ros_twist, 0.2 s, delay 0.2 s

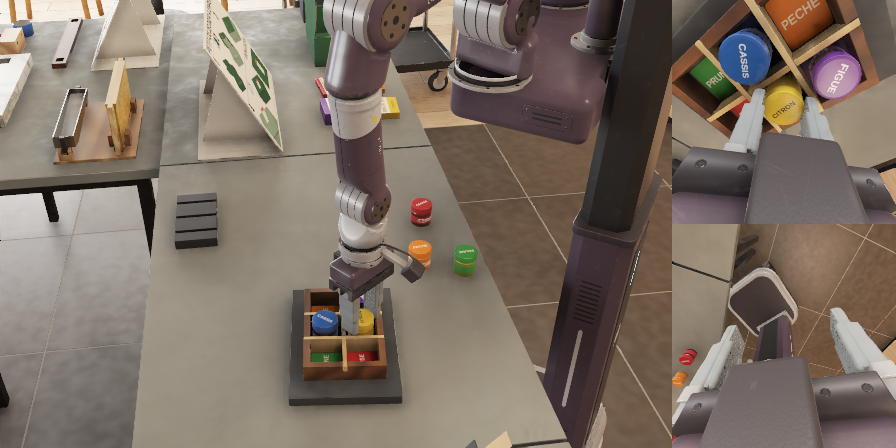R 251 -327 1082, -1 0 -100, -38 -92 0, 94. L 136 471 866, 0 1 -100, -25 -97 -1, 40. Base. Camera -292 1295 1707, 40 -71 -58, -87 -49 -1

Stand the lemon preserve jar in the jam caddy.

right_twist: {linear: {x: 0.000, y: 0.000, z: 0.000}, angular: {x: 0.00, y: 0.00, z: 0.00}}
right_gripper: {position: 0.094}
left_twist: {linear: {x: 0.002, y: 0.005, z: -0.002}, angular: {x: 0.00, y: 0.00, z: 0.00}}
left_gripper: {position: 0.000}
cmd_vel: {linear: {x: 0.000, y: 0.000}, angular: {z: 0.00}}
